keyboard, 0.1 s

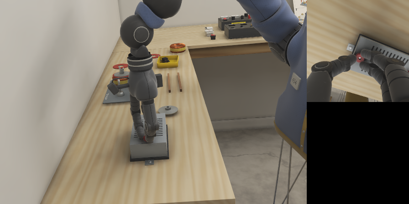R -52 419 761, 0 100 -1, -29 1 96, 7, tips 0 -14 176, 15 16 178, -15 15 177. Camera 494, -4 40 92, 100 9 0

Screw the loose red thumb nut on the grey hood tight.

> a1 e12 x7 index 0 -1 -1 middle 0 1 1
